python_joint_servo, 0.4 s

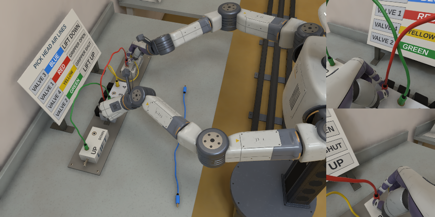R joints 79 34 -84 75 32 -67 130, 782 -237 83, 58 30 -76, 45 -89 -1, 1, tips 16 34 124, 16 56 125, 7 45 63, -10 43 56, -22 41 52. L joints 82 11 -88 53 41 -49 110, 819 29 80, 40 -49 -77, -80 -60 -3, 1, tips 16 -36 124, 16 -57 126, 7 -45 63, -10 -43 56, -22 -42 51. Torso joints 589. Base. Camera 480 794 1099, 8 -61 -79, -99 -13 -1
right.servo_j([1.386, 0.596, -1.472, 1.306, 0.557, -1.168, 2.271])
right.gripper.move(0.001)
right.move_thumb(0.016, 0.034, 0.124)
right.move_index(0.016, 0.056, 0.125)
right.move_middle(0.007, 0.045, 0.063)
right.move_ring(-0.010, 0.043, 0.056)
right.move_little(-0.022, 0.041, 0.052)
left.servo_j([1.434, 0.193, -1.543, 0.927, 0.719, -0.853, 1.925])
left.gripper.move(0.001)
left.move_thumb(0.016, -0.036, 0.124)
left.move_index(0.016, -0.057, 0.126)
left.move_middle(0.007, -0.045, 0.063)
left.move_ring(-0.010, -0.043, 0.056)
left.move_little(-0.022, -0.042, 0.051)
torso.move(0.589)
base.move(0.000, 0.000, 0.000)

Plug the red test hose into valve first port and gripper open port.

right.servo_j([1.367, 0.580, -1.476, 1.273, 0.551, -1.147, 2.270])
right.gripper.move(0.000)
right.move_thumb(0.020, 0.068, 0.108)
right.move_index(0.023, 0.023, 0.106)
right.move_ring(-0.010, 0.044, 0.056)
right.move_little(-0.022, 0.041, 0.051)
left.servo_j([1.415, 0.169, -1.545, 0.879, 0.722, -0.831, 1.910])
left.gripper.move(0.000)
left.move_thumb(0.019, -0.070, 0.107)
left.move_index(0.023, -0.022, 0.107)
left.move_middle(0.007, -0.046, 0.063)
